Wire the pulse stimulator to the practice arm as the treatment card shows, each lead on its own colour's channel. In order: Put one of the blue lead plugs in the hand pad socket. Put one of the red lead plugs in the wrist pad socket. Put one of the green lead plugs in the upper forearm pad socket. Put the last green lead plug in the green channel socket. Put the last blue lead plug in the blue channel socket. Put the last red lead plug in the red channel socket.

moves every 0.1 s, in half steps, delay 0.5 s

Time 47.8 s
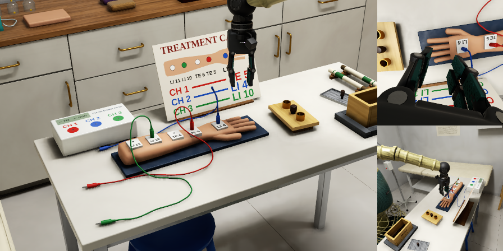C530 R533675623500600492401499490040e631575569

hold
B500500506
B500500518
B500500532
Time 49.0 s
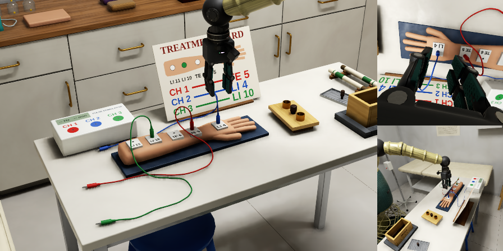C530 R508675599500600500406500466040e610574557

B500500559
B500500550
B500500539
R501498502 B500500526
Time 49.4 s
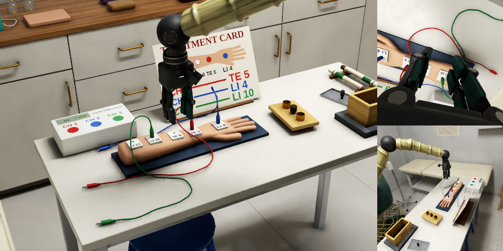C530 R480675559500600500416500446040e589574541

R502498504 B500500512
R503498505
hold
hold
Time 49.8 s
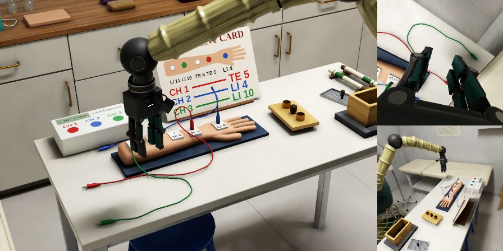C530 R466675525500600500426501433040e577574527

hold
R496500497500492500500
R491504496500482500500
R481512490500466500500
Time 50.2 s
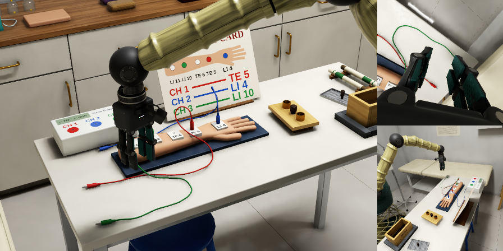C530 R464674519500600500428500430040e576574525

R472520486500452500500
R465534482500440500500
R460548481500434500500
R459564479500432500500
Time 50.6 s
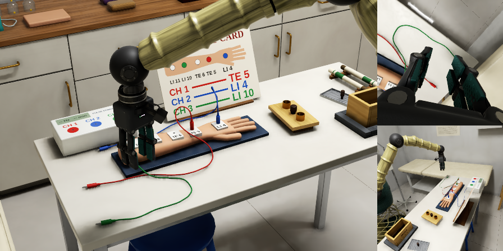C530 R463674518500600500431500427040e575575526

R464578481500432500500
R474582485498440501500
R481578490499450503500e466550525
R489560492501464502500
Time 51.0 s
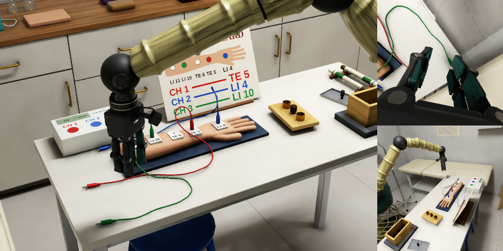C530 R457680515500600500464500407040e567583530

R495538496500478500500
R498516496
R502504499498498501500
hold
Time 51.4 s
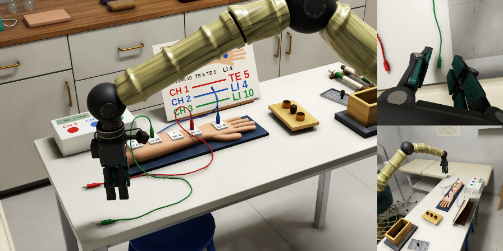C530 R450697512501600500511500401040e558596535

hold
R500510500500500500494
R501522502500500500485
R500536504
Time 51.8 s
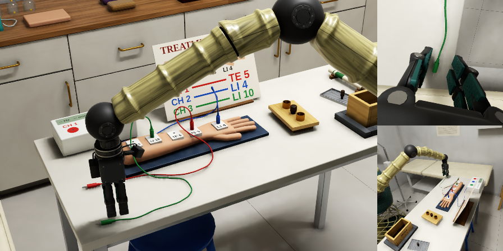C530 R448704511500600500525500403040e556599536

R501540506
R502534504
R501526502
R499518498501498502500
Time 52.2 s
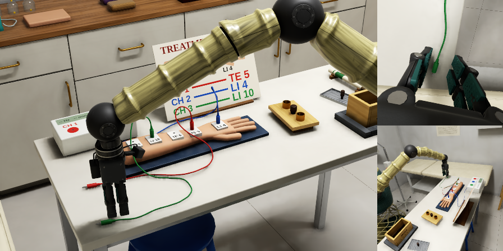C530 R449706511500600500526500403032e555600537

R501512497
R502506499500500500500
hold
hold
